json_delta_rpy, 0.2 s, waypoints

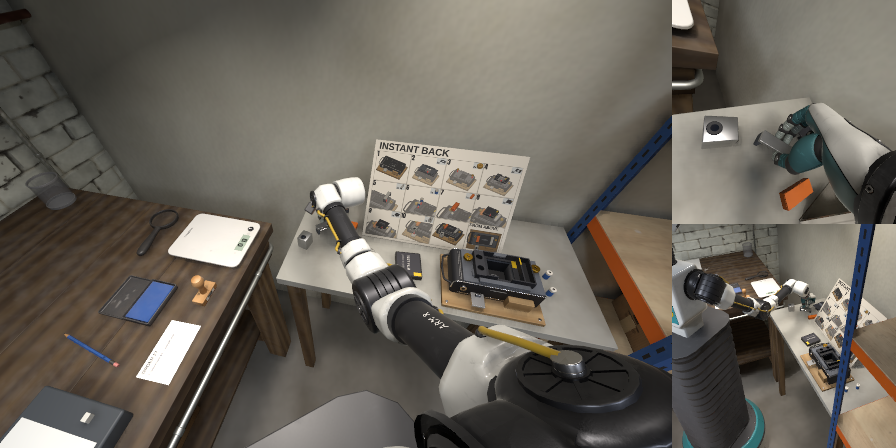R 655 -290 884, 0 0 -100, 100 4 0, 18, tips 15 29 125, 24 62 126, 6 62 126, -10 40 66, -21 39 60. Base. Head -26 46. Camera 67 -39 1537, 63 -30 -72, -44 -90 0

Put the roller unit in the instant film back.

{"arm": {"position": {"x": -0.3, "y": 0.0, "z": -0.4}, "grip": 0.00, "thumb": {"thumb_x": 1.5, "thumb_y": 19.8, "thumb_z": -6.6}, "index": {"index_x": -2.1, "index_y": -8.6, "index_z": -3.1}, "middle": {"middle_x": -1.0, "middle_y": -7.6, "middle_z": -4.1}, "ring": {"ring_x": 0.0, "ring_y": 0.0, "ring_z": -3.0}, "little": {"little_x": 0.5, "little_y": 0.0, "little_z": -3.0}}, "base": {"forward": -0.1, "left": -0.1, "turn_left": 0.0}}
